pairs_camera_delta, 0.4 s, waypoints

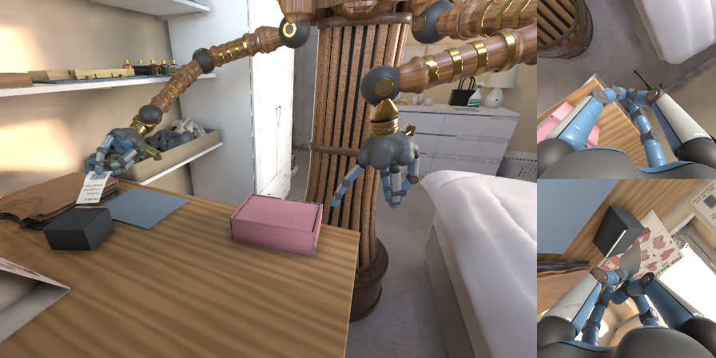R -532 -23 795, -28 78 -56, -16 -61 -77, 0, tips 0 -9 178, -21 0 142, -1 7 178, -49 0 179. L 317 51 638, 27 89 37, 95 -18 -25, 131, tips 0 10 179, 13 -1 181, 0 -140 160, -13 0 181. Base. Camera 1235, -1 -91 -42

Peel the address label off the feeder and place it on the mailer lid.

R: position x=+43 y=+2 z=-7 rotation rx=+0.2 ry=+0.2 rz=-0.2 thumb thumb_x=+0 thumb_y=+3 thumb_z=-1 index index_x=+1 index_y=+0 index_z=-1 middle middle_x=-1 middle_y=-5 middle_z=-3 ring ring_x=+0 ring_y=+0 ring_z=+0 | L: position x=+0 y=+0 z=+0 rotation rx=+0.1 ry=+0.0 rz=+0.1 grip=-1 thumb thumb_x=+0 thumb_y=+0 thumb_z=+0 index index_x=-3 index_y=+0 index_z=-1 middle middle_x=+0 middle_y=+0 middle_z=+1 ring ring_x=+3 ring_y=+0 ring_z=-2 | base forward=+0 left=+0 turn_left=+0.0
